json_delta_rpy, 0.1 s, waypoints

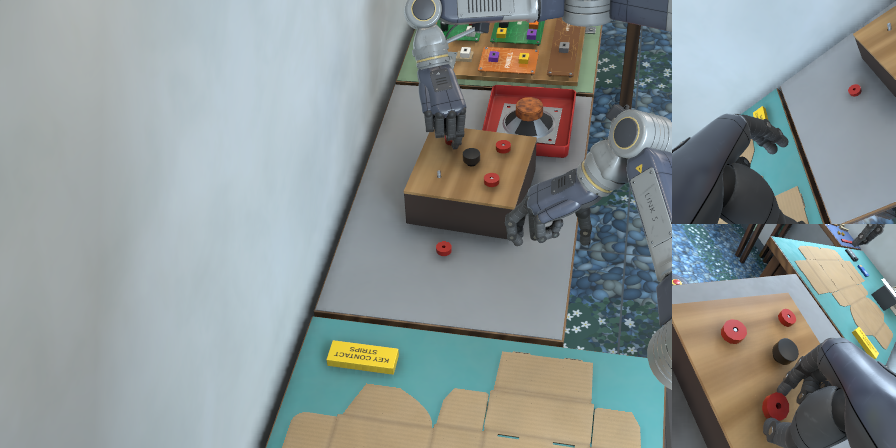R 586 -167 100, 0 1 -100, -38 92 0, 14, tips 15 26 125, 16 66 126, 6 44 74, -10 41 66, -21 39 60. L 402 185 191, 0 0 -100, -100 0 0, 84, tips 15 3 125, 24 -96 125, 7 -96 125, -10 -40 66, -21 -39 59. Base. Camera 424 1342 1288, 19 -71 -67, -98 -17 -10

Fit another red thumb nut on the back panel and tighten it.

{"right": {"position": {"x": -0.1, "y": -0.2, "z": -0.2}, "rotation": {"roll": -0.5, "pitch": -0.1, "yaw": -22.0}, "grip": 0.00, "thumb": {"thumb_x": 1.0, "thumb_y": 8.0, "thumb_z": -2.0}, "index": {"index_x": 1.0, "index_y": -5.0, "index_z": -2.0}, "middle": {"middle_x": 0.0, "middle_y": 0.0, "middle_z": -2.0}, "ring": {"ring_x": 0.0, "ring_y": 0.1, "ring_z": -0.6}, "little": {"little_x": 0.0, "little_y": 1.0, "little_z": -2.0}}, "left": {"position": {"x": -0.3, "y": -0.2, "z": 0.4}, "rotation": {"roll": 0.2, "pitch": -0.4, "yaw": -0.6}, "grip": 0.86, "thumb": {"thumb_x": 0.1, "thumb_y": 0.3, "thumb_z": -0.1}, "index": {"index_x": -0.1, "index_y": 0.1, "index_z": -0.1}, "middle": {"middle_x": 0.0, "middle_y": -0.2, "middle_z": 0.0}, "ring": {"ring_x": -0.1, "ring_y": 0.0, "ring_z": 0.1}, "little": {"little_x": 0.4, "little_y": 0.0, "little_z": 0.0}}, "base": {"forward": -0.4, "left": -0.1, "turn_left": 0.0}}
